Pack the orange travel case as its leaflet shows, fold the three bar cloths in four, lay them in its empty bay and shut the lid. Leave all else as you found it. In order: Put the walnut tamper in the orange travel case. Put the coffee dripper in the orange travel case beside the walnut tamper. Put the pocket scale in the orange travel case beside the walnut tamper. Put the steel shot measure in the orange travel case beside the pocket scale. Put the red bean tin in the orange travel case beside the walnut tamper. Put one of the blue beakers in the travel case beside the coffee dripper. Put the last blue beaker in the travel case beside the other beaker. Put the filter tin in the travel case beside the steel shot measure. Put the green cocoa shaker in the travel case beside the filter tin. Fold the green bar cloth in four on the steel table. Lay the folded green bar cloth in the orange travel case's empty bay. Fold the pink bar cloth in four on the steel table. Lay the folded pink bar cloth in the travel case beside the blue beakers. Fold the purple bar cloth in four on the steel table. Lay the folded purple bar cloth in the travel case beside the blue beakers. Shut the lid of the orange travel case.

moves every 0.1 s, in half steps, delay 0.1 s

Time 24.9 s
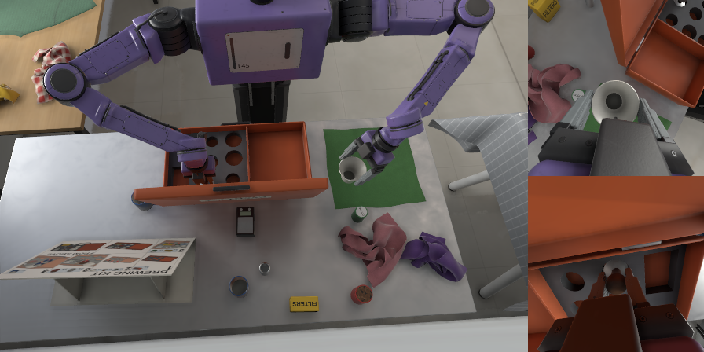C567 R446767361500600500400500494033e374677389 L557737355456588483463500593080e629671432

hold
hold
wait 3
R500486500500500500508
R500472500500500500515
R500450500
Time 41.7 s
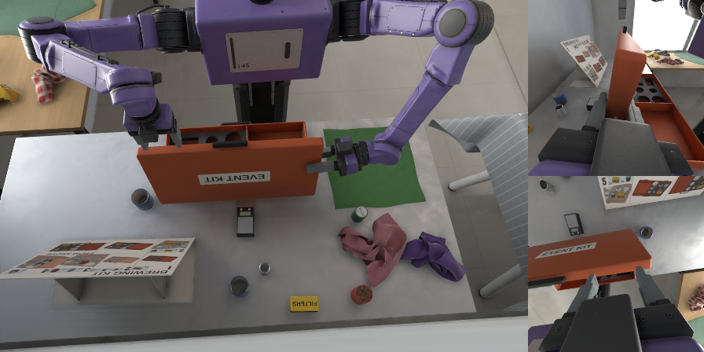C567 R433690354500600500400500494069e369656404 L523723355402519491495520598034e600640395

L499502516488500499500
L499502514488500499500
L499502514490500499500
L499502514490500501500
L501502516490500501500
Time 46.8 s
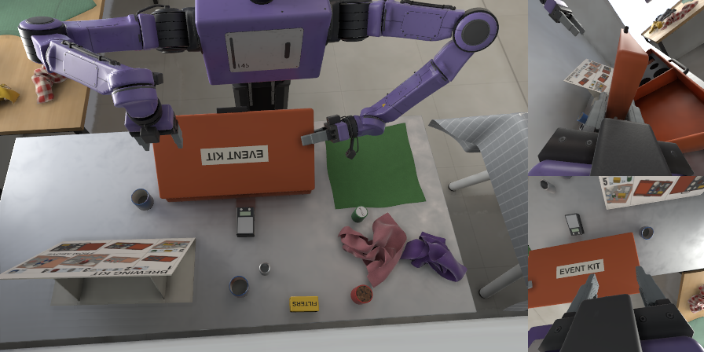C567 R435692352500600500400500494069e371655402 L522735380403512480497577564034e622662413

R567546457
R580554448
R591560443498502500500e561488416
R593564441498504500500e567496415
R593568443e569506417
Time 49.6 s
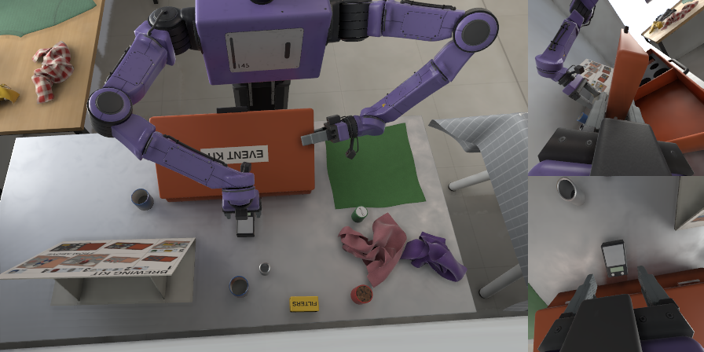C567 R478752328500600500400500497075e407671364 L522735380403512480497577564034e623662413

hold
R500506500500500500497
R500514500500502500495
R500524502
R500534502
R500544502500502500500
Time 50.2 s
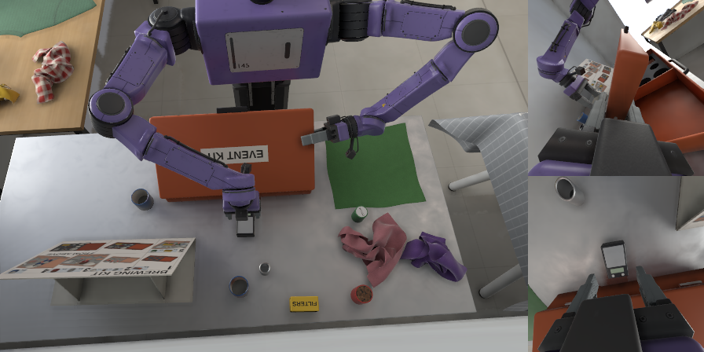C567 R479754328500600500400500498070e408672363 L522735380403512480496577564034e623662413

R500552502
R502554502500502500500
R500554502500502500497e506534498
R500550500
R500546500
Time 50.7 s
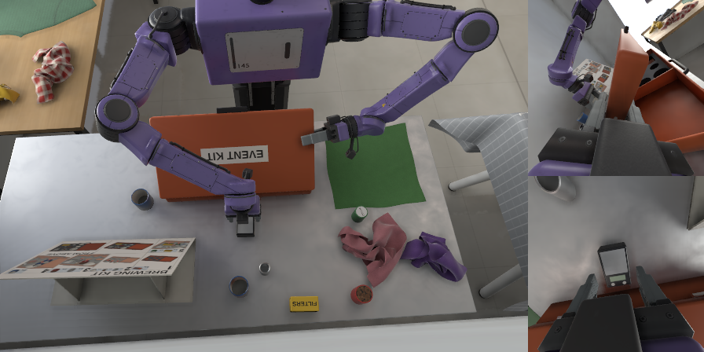C567 R479765328499600500400499499067e410678363 L522735380403512480497577564034e623662413

R500538500
R500530500
R500522500
R500516502
R500510500
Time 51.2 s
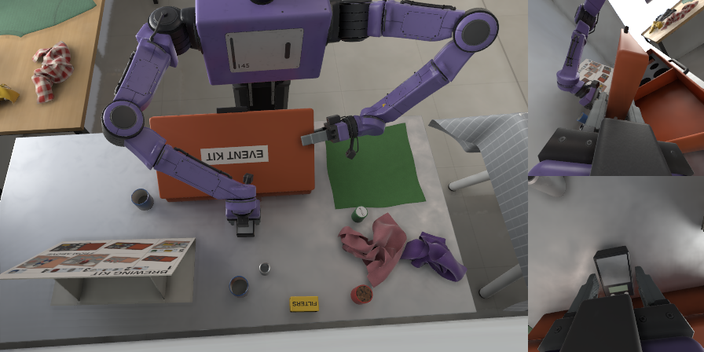C567 R479772328500600500400500500067e411681362 L522735380403512480497577564034e623662413

hold
hold
hold
R500500500500500500494
hold
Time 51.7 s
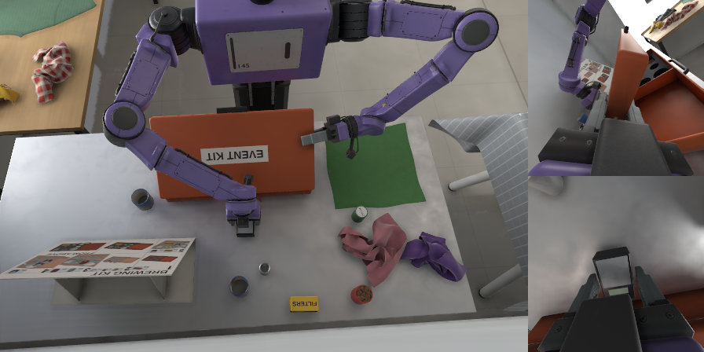C567 R479773328500600500400500500066e411681362 L522735380403512480496577564034e623662413

hold
R500500500500500500494
hold
R500500500500500500494
hold
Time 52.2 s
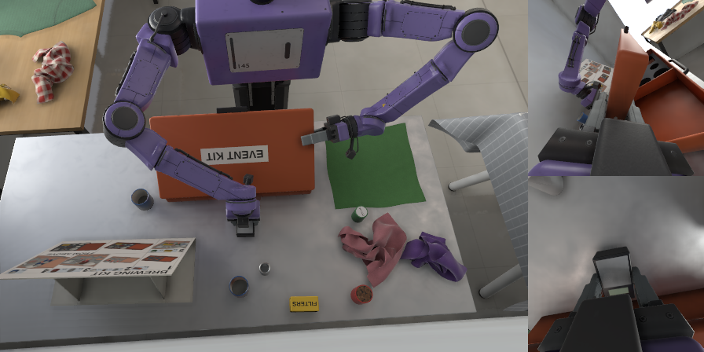C567 R479773328500600500400500500056e411681362 L522735380403512480497577564034e623662413

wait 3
R500486500
R500472500
R500450498e486476505
R498434500e484470505
R498412500e483456507
R494396500e479444510
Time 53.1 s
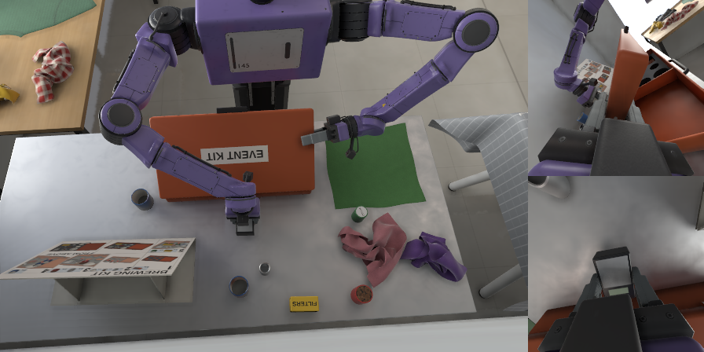C567 R478765328500600500400500500056e409676363 L522735380403512480496577564034e623662412

R490386501e479440512
R484382503e473442518
R478382504e466442523
R472386504e464444527
R467386506e466446529
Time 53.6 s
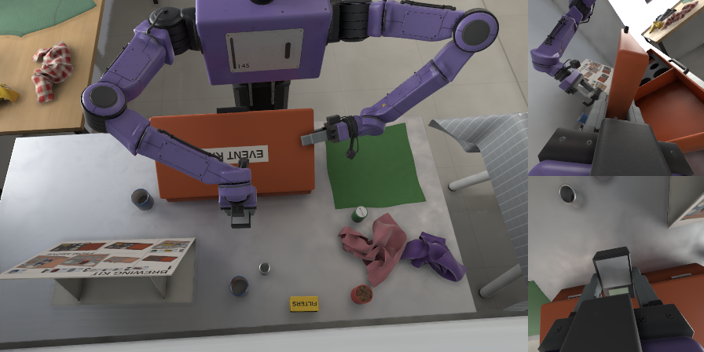C567 R476742329500600500400500500056e403664367 L522735380403512480496577564034e623662413

R463388505e466448531
R459388507e467450534
R459388509e467452536
R455392515e465458539
R448398520
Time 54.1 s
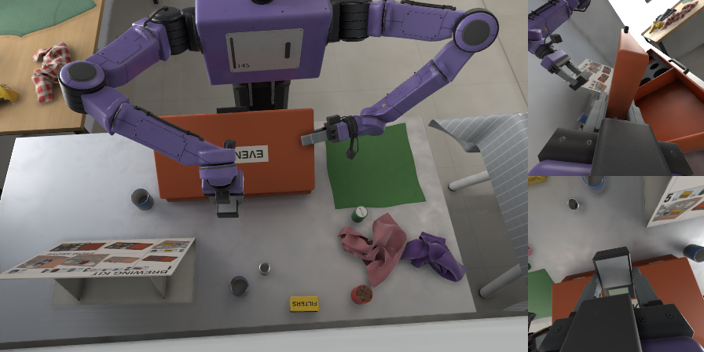C567 R468719330500600500400500500056e396655373 L522735380403512480496577564034e623662413

R440408527
R433416535500498500500
R426424545
R420430550500496500500e439494568 L500498498
R418434554e439502570 L501492492506500498500
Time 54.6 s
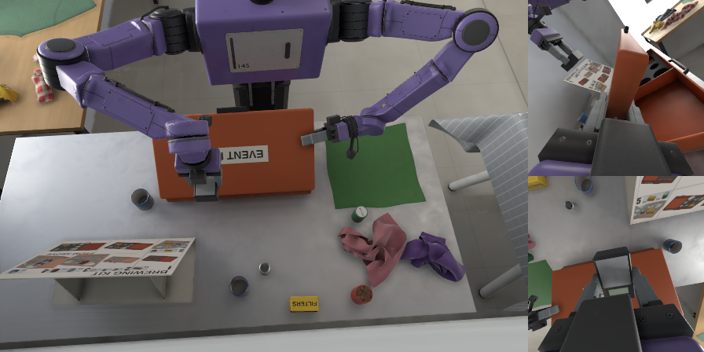C567 R455701336500600499400500499056e384649385 L522735380403512480497577564034e623662413

R418436554502496502500 L499486484514500499500
R424444550 L500478476522500500500
R434452545502496502500 L500476470528500502500
R449462534 L499472464532500502500
R462470525 L499472460534500501500
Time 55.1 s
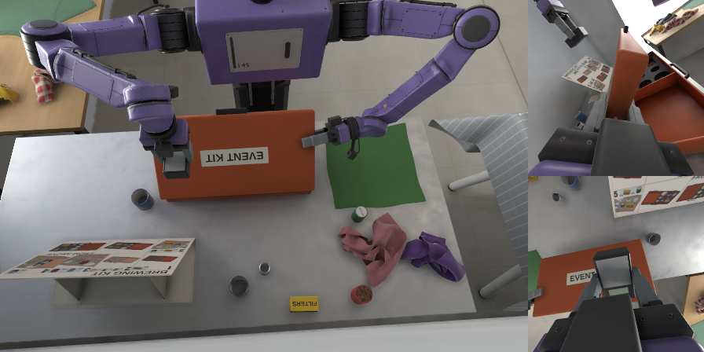C567 R440689346500600499400500496056e374651398 L523732376403514482496569573034e619655409

R475482516 L500470454536500501500
R483492513 L500472450540500501500
R487498513 L500474444542500501500
R487498517 L500476442544500501500
R482498521 L501480438544500501500
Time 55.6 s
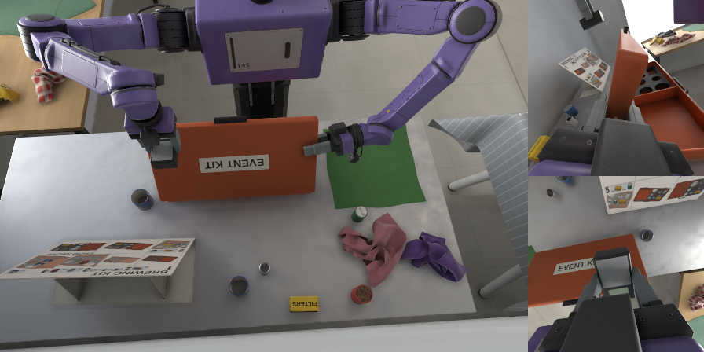C567 R435687350499600500400499496056e372652402 L523726367403517486496546588034e609644401

R478500524 L501482436546500502500
R478500528 L501486436546500502500
R478500528 L501490436546500502500e449488460
R480498527 L501496438544500501500e453498460
R482498523 L501500440542500501500e455504460
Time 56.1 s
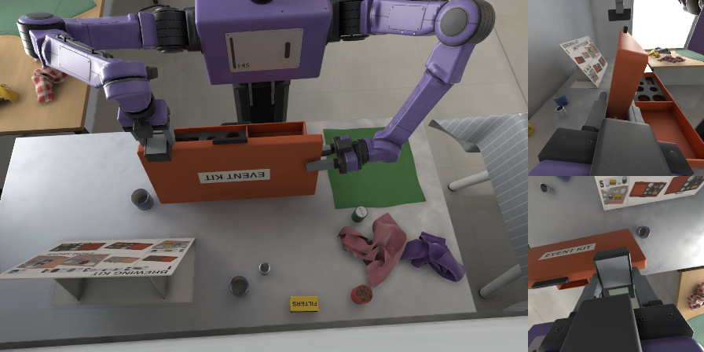C567 R430687355499600500400499496056e368655407 L523723354402519492495516599034e598639393

R485498519 L500502442540500501500e457508463
R489502513 L500504446538500501500
R493512508 L502508450534500501500
R496528504 L501510456532500500500
R496548502 L501510462528500500500
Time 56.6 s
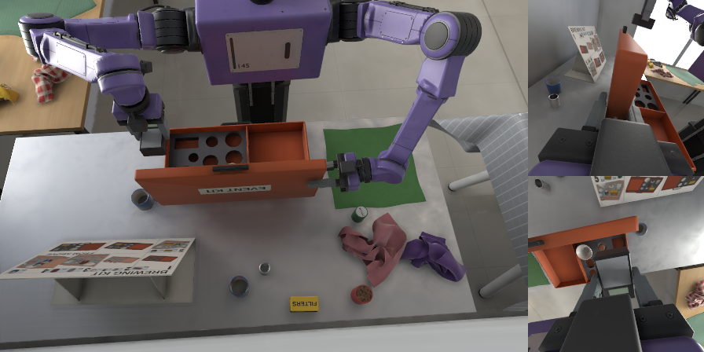C567 R428688358499600500400499496056e367658410 L524724342402520498495488599034e590642385

R496566502 L500510468524500502500
R494588502 L502506478
R494604502 L501504490508500501500
R494616502
R494620504
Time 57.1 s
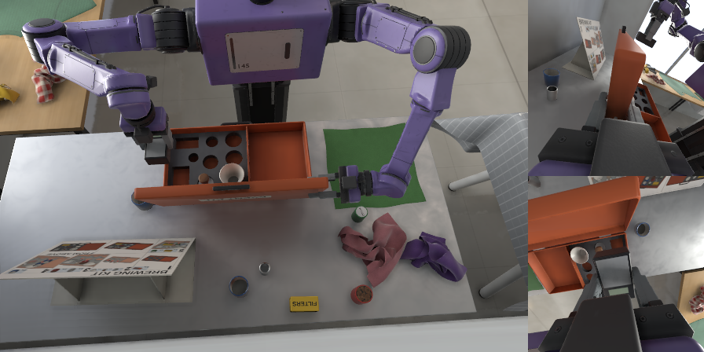C567 R426704358499600500400499496056e364666412 L524725337402519501496475597034e587645382

R494620506
R493620508
R495620512
R495618516
R496616520
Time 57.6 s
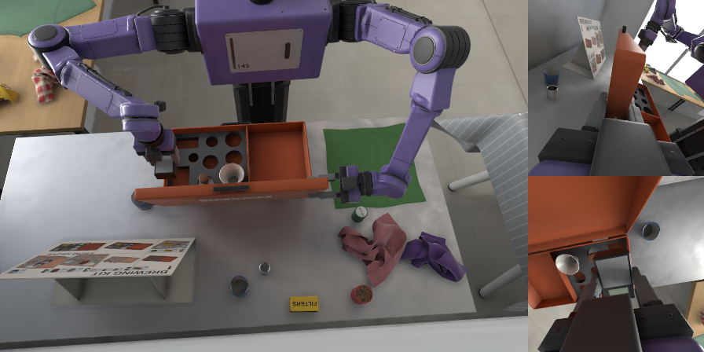C567 R425729359499600500400499496056e363674415 L524725337402519500496475597034e587644382

R498612524
R500604526
R500594524
R498582520
R499572514
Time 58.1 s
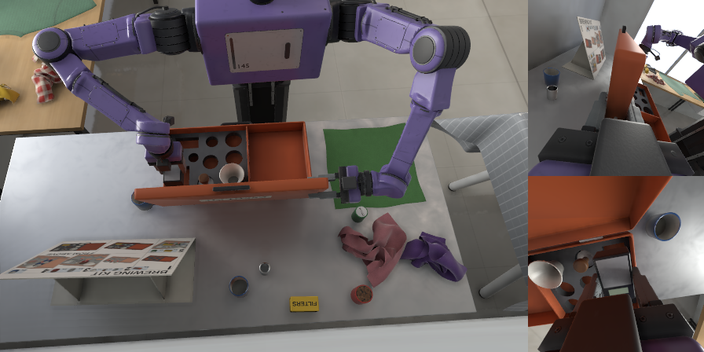C567 R425751364499600500400499496056e362677416 L524725337402519500496475597034e587644382

R499558508
R502544504
R500532502
R500522500
hold
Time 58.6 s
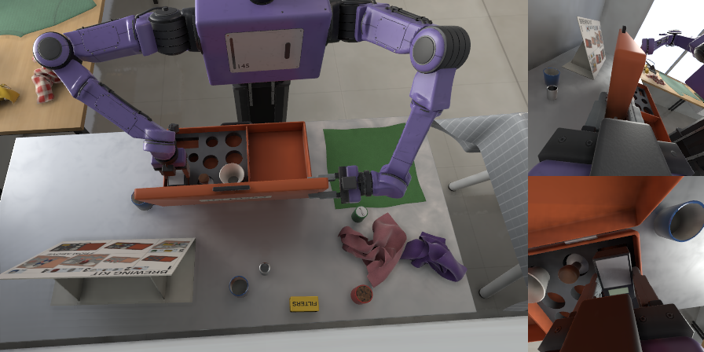C567 R425762365499600500400499496056e363677413 L524725337402519500496475597034e587644382

hold
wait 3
R500500502
R502502502
R502506504
R502508502
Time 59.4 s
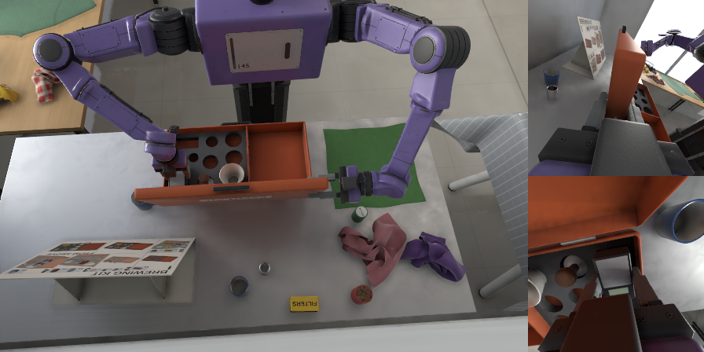C567 R425764365499600500400499496056e363677413 L524725337402519500496475597034e587644382

R500510502
R500510500
R500510502
R500510500e500504498
R500510502e500506498
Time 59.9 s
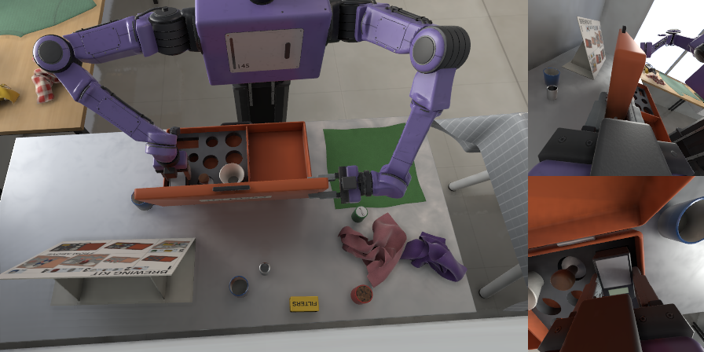C567 R425766365499600500400499496056e364677411 L524725337402519500496475597034e587644382

R500510500e500504498
R500510500e500504496 Le500500500
R500510500
R502510500
R502510502
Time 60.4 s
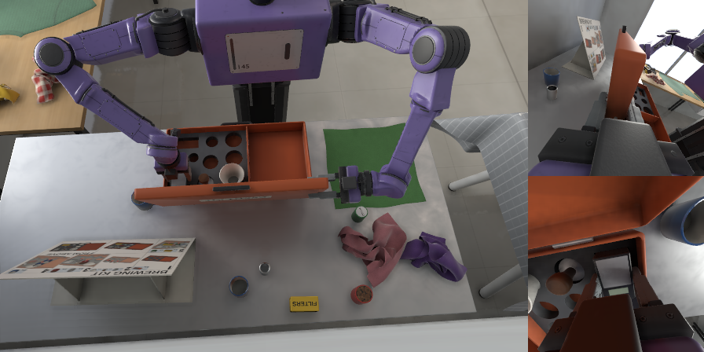C567 R425769365499600500400499496056e364678410 L524725337402519500496475597034e587645382

R502510502
R500510502
R500510500
R500508500
R500508500
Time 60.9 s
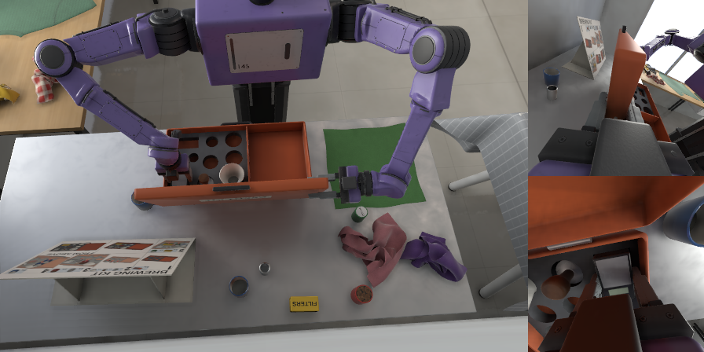C567 R425770365500600500400500495056e364678409 L524725337402519500496475597034e587645382

R500498500
hold
hold
hold
hold
hold
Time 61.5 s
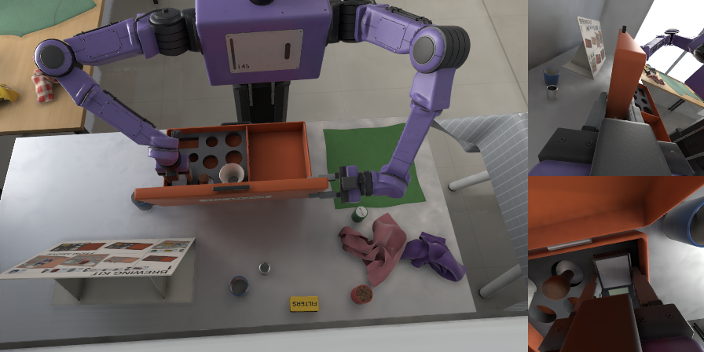C567 R425770365499600500400499496056e364678409 L524725337402519500496475597034e587645382

R500500502500500500510
R500500502500500500505
hold
hold
hold
